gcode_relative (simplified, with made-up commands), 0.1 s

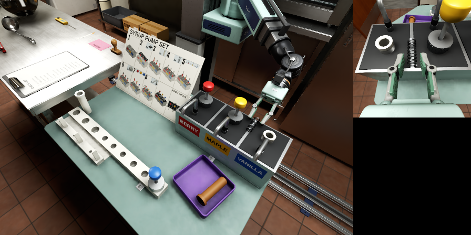R 438 -515 143, 0 -87 -50, -100 0 0, 33. Base. Camera 497 -1040 634, -42 52 -75, 76 65 2

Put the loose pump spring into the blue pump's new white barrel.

G91 G1 X0.0 Y0.0 Z0.0 A0.0 B0.0 C0.0 S12.9
